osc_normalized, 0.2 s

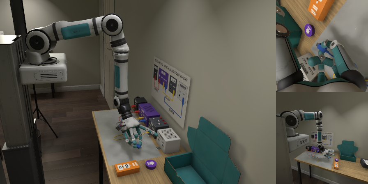R 497 -246 56, 22 -59 -78, 33 79 -51, 90, tips 0 -123 124, 12 -8 146, -12 -17 93, -11 10 146, -112 -36 129. Base. Camera 178 -1149 745, 30 88 -37, 95 -30 5

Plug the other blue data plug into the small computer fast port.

[0.041, -0.086, 0.012, 0.006, -0.005, 0.206, 0.05, 0.000, 0.000, 0.000, 0.000, 0.000, 0.000, 0.000, 0.000, 0.000, 0.000, 0.000, 0.000, 0.000, 0.000, 0.000, 0.000, 0.000, 0.000]
